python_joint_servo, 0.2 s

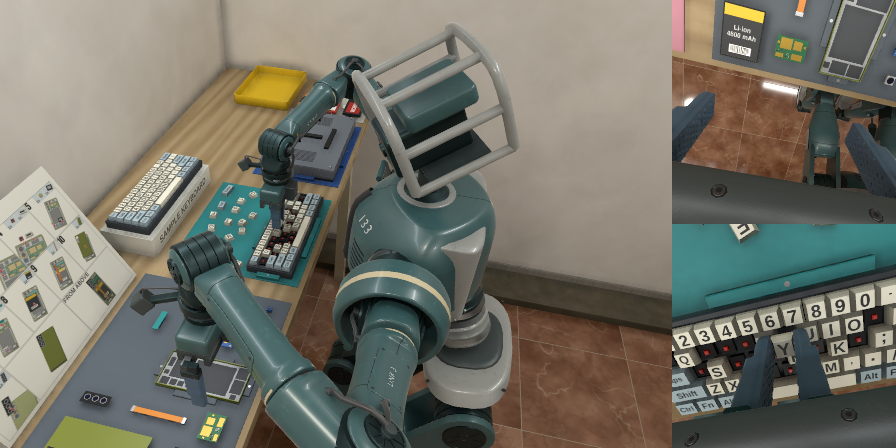R joints 112 50 -110 125 -80 80 -107, 360 -179 51, 0 0 -100, -1 -100 0, 18. L joints 10 111 18 125 -57 99 -141, 289 344 205, 0 0 -100, 0 -100 0, 110. Torso joints 263. Base. Camera 35 795 887, 14 -76 -64, -97 -22 4
right.servo_j([1.955, 0.874, -1.919, 2.190, -1.400, 1.393, -1.874])
right.gripper.move(0.018)
left.servo_j([0.169, 1.937, 0.310, 2.174, -0.990, 1.732, -2.462])
left.gripper.move(0.110)
torso.move(0.263)
base.move(0.000, 0.000, 0.000)

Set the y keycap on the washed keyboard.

right.servo_j([1.950, 0.880, -1.921, 2.192, -1.402, 1.392, -1.882])
right.gripper.move(0.014)
